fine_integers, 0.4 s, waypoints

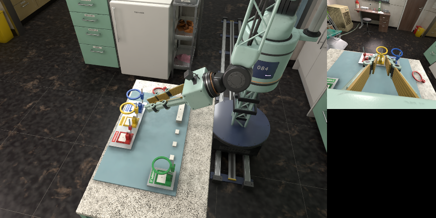R 679 -516 162, 0 -84 -54, -100 0 0, 30. Base. Camera 1276 -342 788, -67 -15 -73, -21 98 0
67936,-51625,16172,16194,-16132,8853,2985,0,0,0

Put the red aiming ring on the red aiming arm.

67936,-51625,16172,16172,-16130,8897,2986,-3844,12,0
